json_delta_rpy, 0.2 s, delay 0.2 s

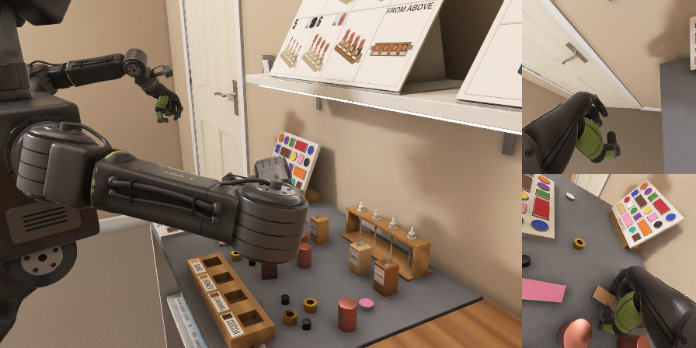R 487 -169 4, 0 -1 -100, 79 61 0, 18, tips 17 24 106, 17 70 107, 6 43 74, -10 40 66, -22 39 59. L 481 378 211, 0 0 -100, -91 -42 0, 17, tips 17 -24 106, 17 -70 107, 6 -43 74, -10 -40 66, -21 -39 60. Base. Camera -54 -845 448, 56 77 -31, 80 -60 -4

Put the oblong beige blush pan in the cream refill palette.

{"right": {"grip": 0.12, "thumb": {"thumb_x": 1.1, "thumb_y": 6.1, "thumb_z": 0.0}, "index": {"index_x": 1.3, "index_y": -5.0, "index_z": 0.1}}}
